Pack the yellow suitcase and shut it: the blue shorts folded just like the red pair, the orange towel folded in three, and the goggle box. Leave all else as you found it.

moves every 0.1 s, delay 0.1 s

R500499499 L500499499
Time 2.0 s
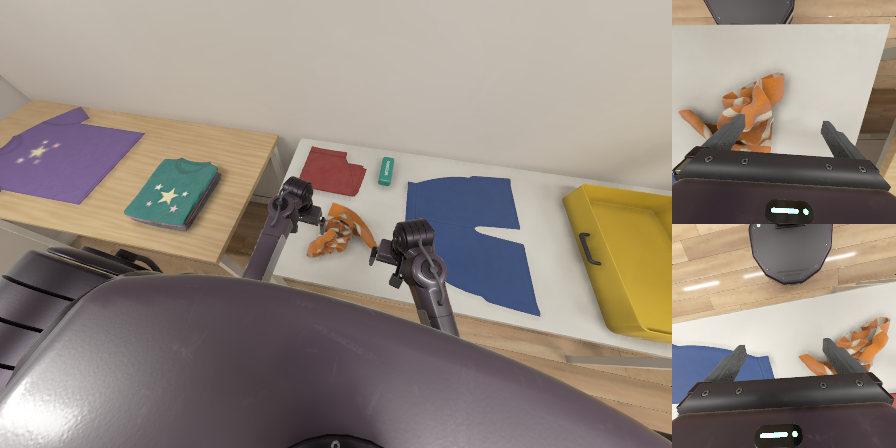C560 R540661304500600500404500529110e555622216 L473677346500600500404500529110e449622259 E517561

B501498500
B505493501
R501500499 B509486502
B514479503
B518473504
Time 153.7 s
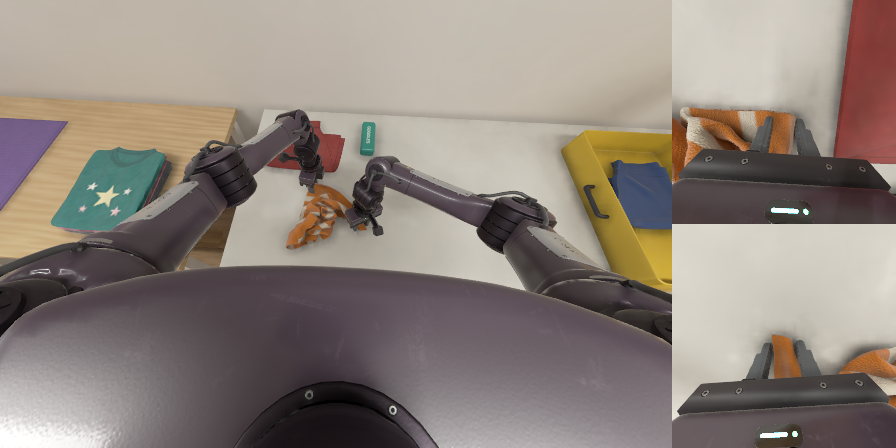C566 R521682330500600500411500455035e580592291 L477681370500600500525500597028e449581308 E503566

R500501499500500500495 L500501498500500499495
hold
R500501499
hold
R500501499500500500494 L500501499501500500494
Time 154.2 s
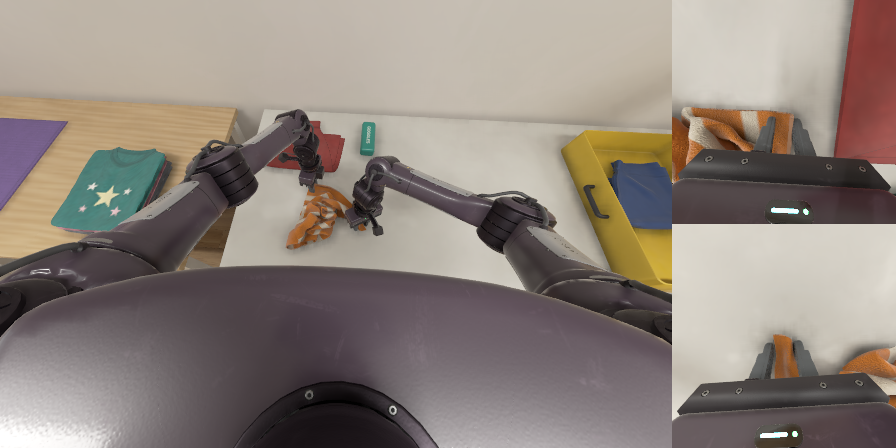C566 R521682330500600500411500455030e580592291 L477681370500600499525501597024e449580308 E503566

hold
L499501498
hold
R500502499500500500493 L499501498501500500494
R500501499
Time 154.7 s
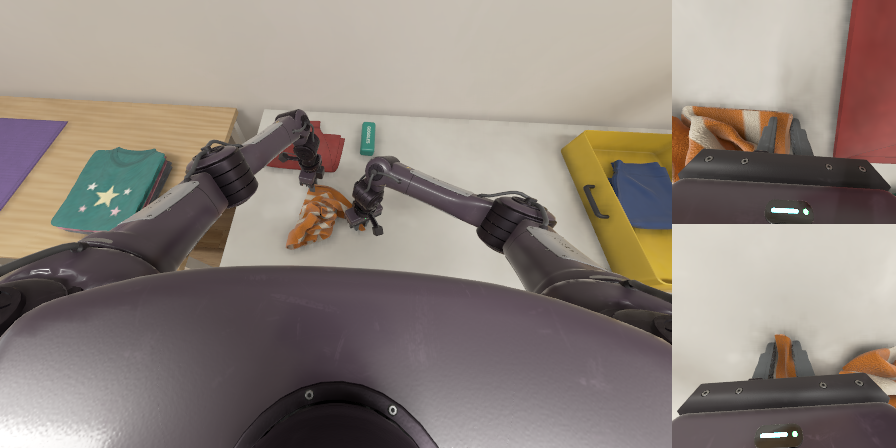C566 R521682330500600500411500455019e580592291 L477681370500600500525500597015e449581308 E503566

R500501499500500500493 L499501497500500500495
hold
R500501499500500500492 L499501497500500500496
hold
R500500499500500500493
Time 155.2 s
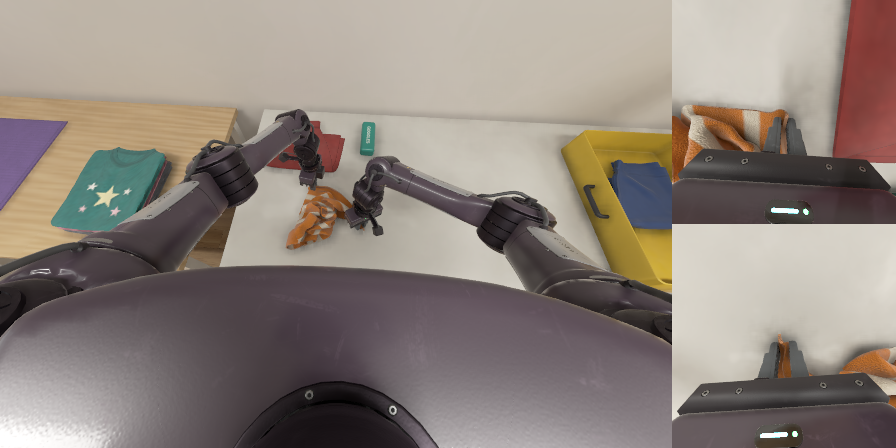C566 R521682330500600500411500455014e580592291 L477681370500600500525500597006e450580308 E503566

R500501499500500500493
R499501500500500500493
hold
hold
hold
R500500500
hold
hold
R499501499
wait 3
R499500500
hold
hold
R499501500
hold
hold
R499500500 L498502497
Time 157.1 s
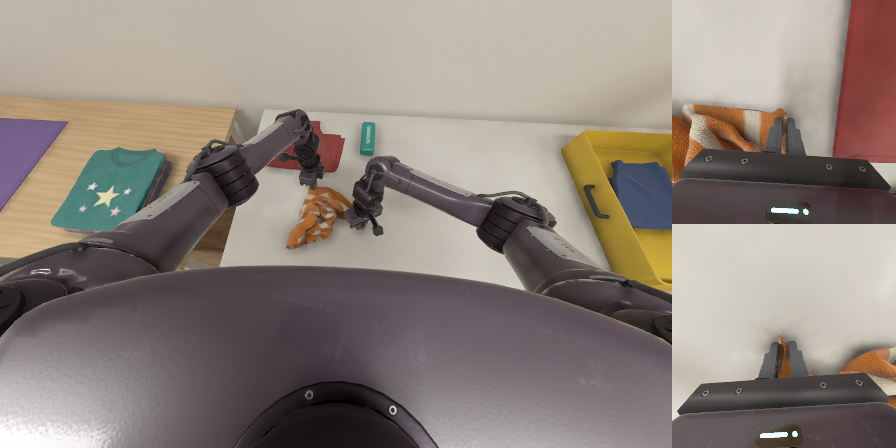C566 R521682330500600500411500455014e579592291 L477681370500600500525500597006e450580309 E503566

hold
hold
L498501497
R499501500
hold
hold
R499500500
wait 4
R499501500
L498502497
hold
L498501497
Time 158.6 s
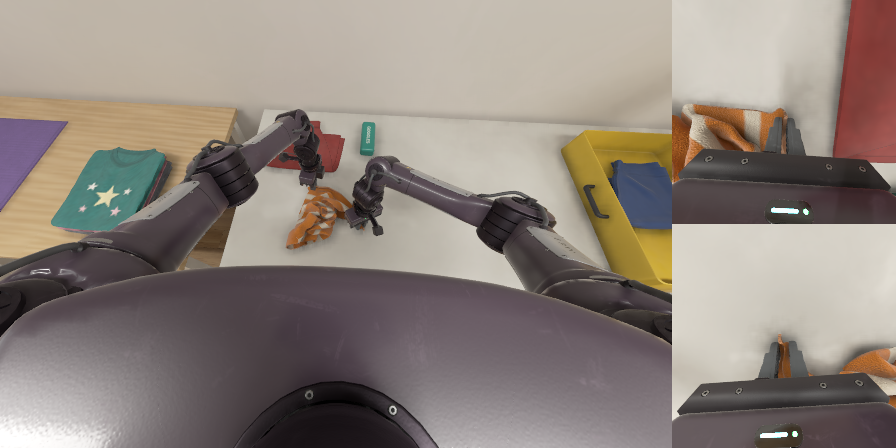C566 R521682330500600500411500455014e579592291 L477681370500600500525500597006e450580309 E503566

R499500500
hold
hold
hold
hold
R499501500
hold
hold
hold
R499500500
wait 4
R499501500
hold
hold
hold
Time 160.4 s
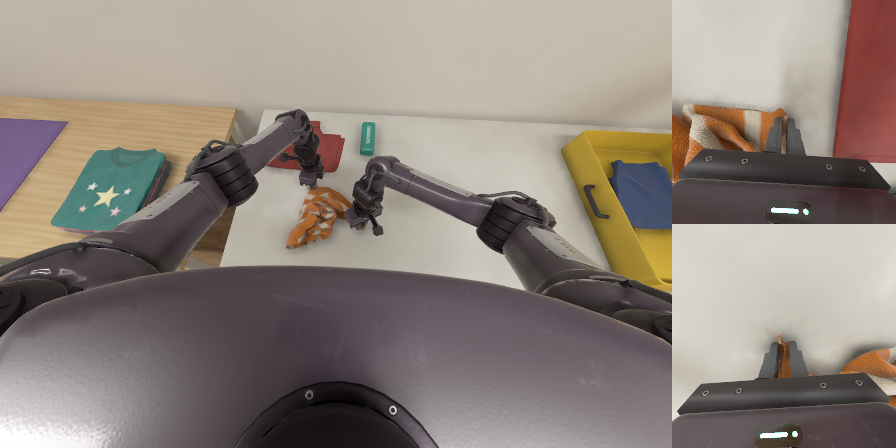C566 R521682330500600500411500455014e579592291 L477681370500600500525500597006e449580309 E503566

R499500500
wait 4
R499501500
hold
hold
R500498500 L498498497
R500494500 L498495496500499500500
R500489500501499500500 L499491496
R501486499501498500500 L500486495501499500495
R503483499502495500500e506490506 L501482493502499500500
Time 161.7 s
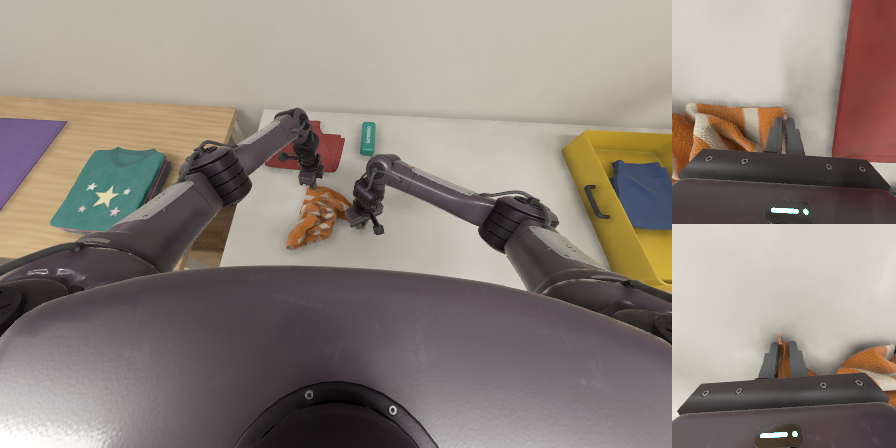C566 R521679329500600500411500454014e581591290 L477679369500600500524500597004e443581308 E503566

R504481500503492500500e509484509 L500481492503499499500
R508479501503490499500e511480509 L501480492504498499500
R510478502504489499500e513478508 L501480490504498500500
R512478502504489499500e514477507 L502479489504498500500
R514479503504489498500e514477506 L503479489504498499500
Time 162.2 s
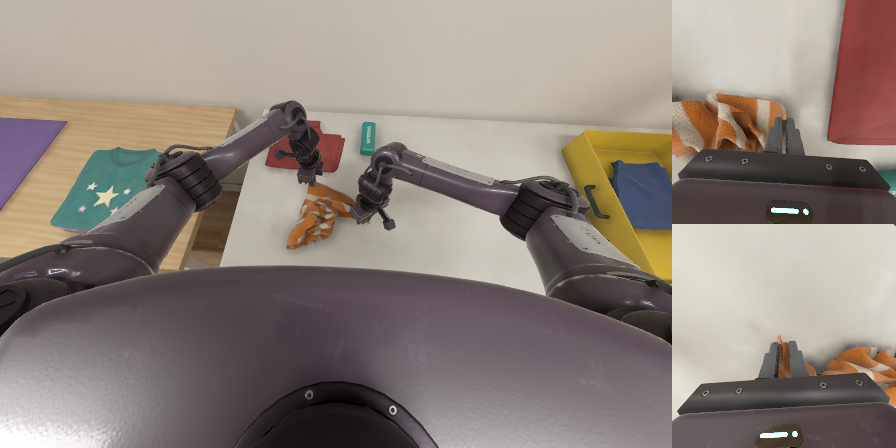C566 R525668331501600507420505440014e589580294 L478668365500600507521493597004e429582305 E503566

R514479503504489498500e514476505 L503479489504498499500
R513478503504489499500e514476503 L503480489504498500500e489495500
R511478503504488498500e512479501 L503479490504498500500e489490502
R510479504505488497500e509480502 L502479490505498499500e487488502
R510479504505489497500e508478503 L502479490505498499500e486487502
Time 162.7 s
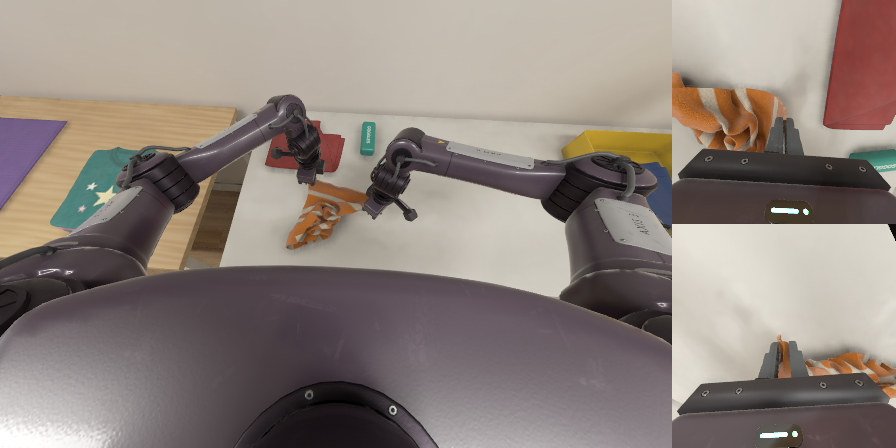C566 R532657333501599515436512425014e597567295 L479657360501599515517485597003e419579305 E503566

R509479504505489496500e507480501 L502479489506498499500e488488502
R509479504506489496500e506481501 L503479490506498499500e489486502
R509479504506489496500e506478501 L503480490506498499500e490484503
R509479504506489496500e507481499 L502479490506498499500e491483503
R508479504506489496500 L502479489506498499500e492483503
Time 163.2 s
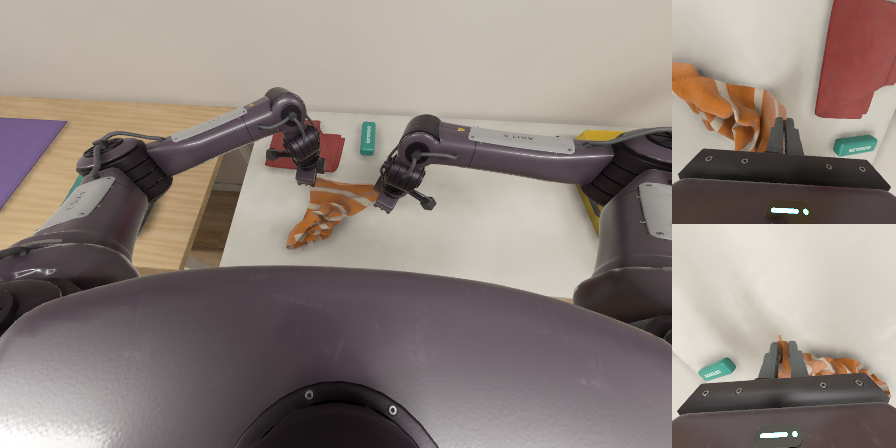C566 R537645336504596526455525415014e602556295 L481645355502596527513473595003e412571306 E503566

R508479505506489496500 L502480489506497499500e494483503
R508479505506489495500 L503480490506497499500e494484503
R508480505506489495500 L503479490506498499500e496482504
R507480505506489496500 L503479489506498499500e498479505
R507481505505490497500 L502481490506498499500e499480504
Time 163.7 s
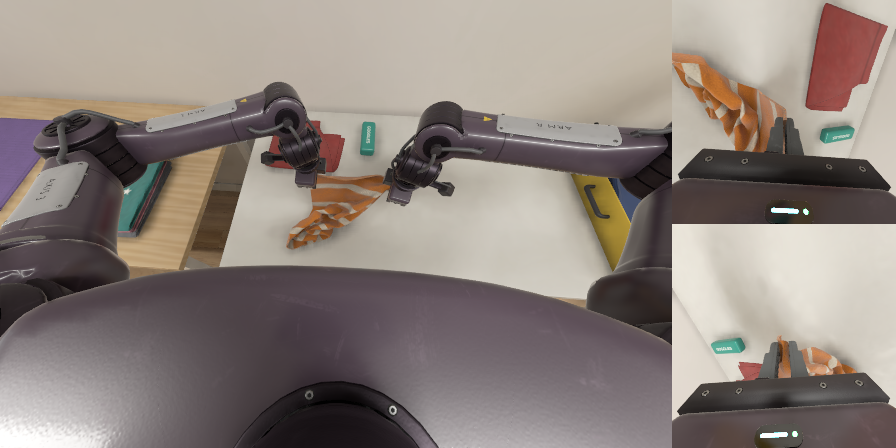C566 R542634339505592538476538411013e607550291 L482634350503592538508462592003e409560307 E503566

R506483504505491497500 L502483491505498499500e500483503
R504486504505492497500 L501486492504499499500e502485502
R503488503504494498500 L501488493504499500500e502486504
R502491502502495498500 L500491495503499500500e502489503
R502493502502497499500 L501493496502499500500e501492503
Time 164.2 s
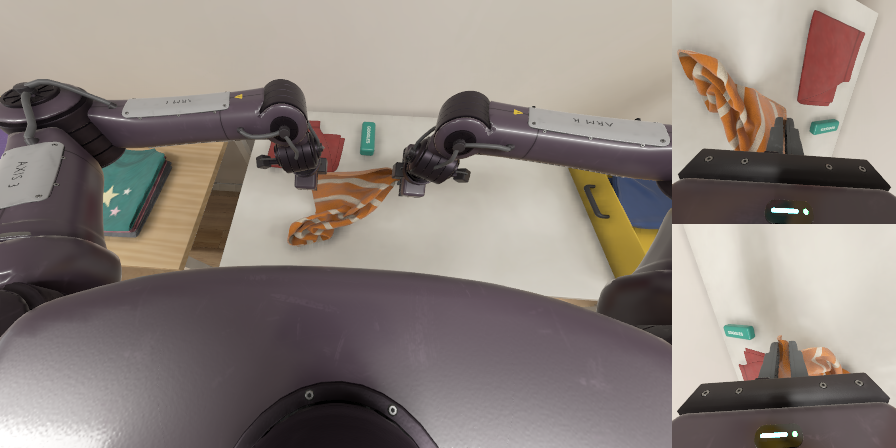C566 R544626342503589546492546412013e611546288 L483626346503589546505454589003e409552309 E503566

R501496501
R500498499500499500500
L499499499
hold
hold
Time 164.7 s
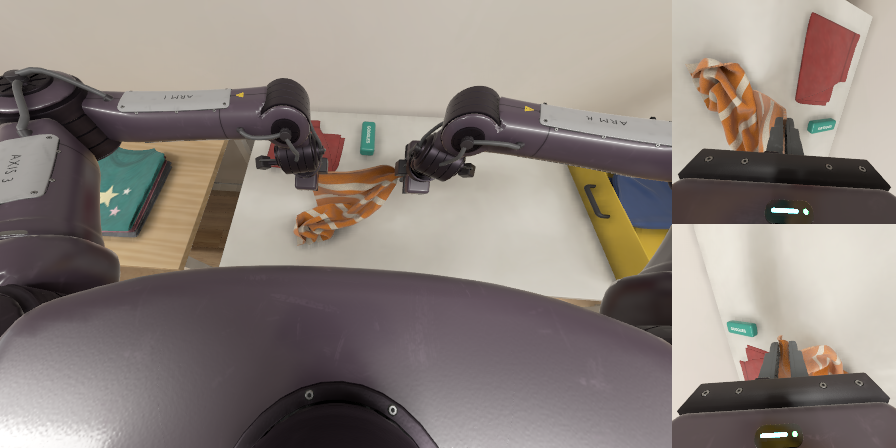C566 R545625342502588547495547412013e611546287 L483625345502588547505453588003e410551309 E503566

L500499499
hold
R499499498 L500499500
L500499500
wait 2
R499499499
R499496499e498497502 L500495499e500496500
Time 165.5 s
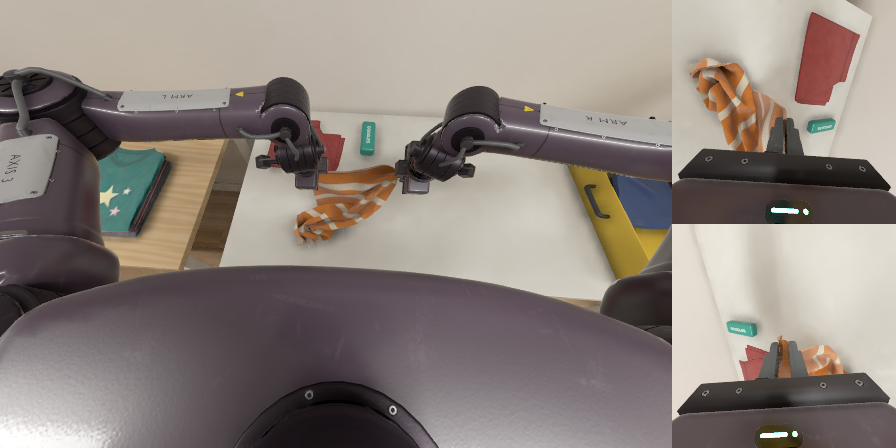C566 R545625342502588547495547412013e611546287 L483625345502588547505453588003e410551309 E503566

R499489499e498490502 L500488499e500489500
R500481499e499483501 L500481499e500483500
R500476498e499480501 L499476498e500479499
R499475498e499479501 L499475498e500479500
R499479499e499482502 L500479499e500482500
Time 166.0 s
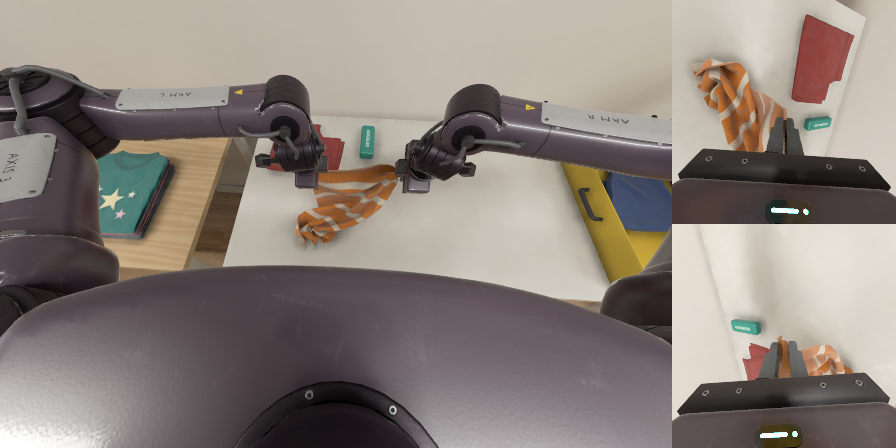C566 R545623342502588547495547412013e611544287 L483623345502588547505453588003e410549309 E503566

R500480499e499482501 L500481499e500482500
R500479499e499480501 L499479499e499480499
R499478499e499479501 L499478499e499479500
R499477498e499479502 L500478499e500479500
R500477498e499478501 L500478499e500479500
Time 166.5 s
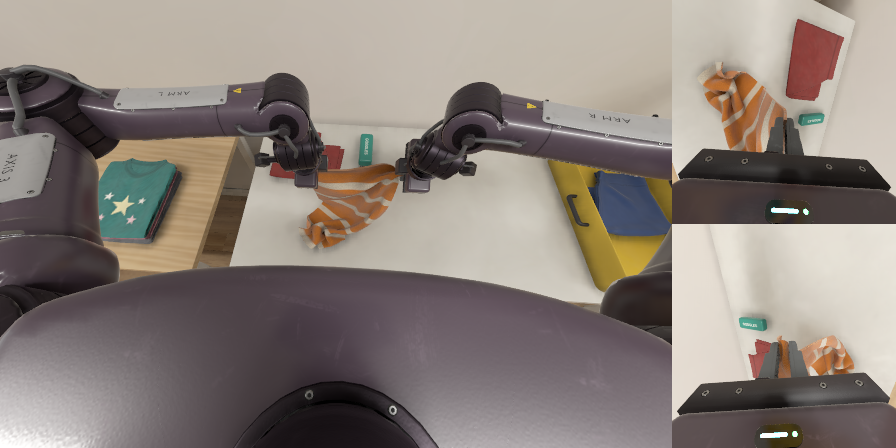C566 R545623342502588547495547412013e611545287 L483623345502588547505453588003e410549309 E503566

R500479499e499479501 L499479499e500479500
R499484499e499483502 L499483498e500483500
R499491499e498489502 L500490498e500489500
L500497499
hold
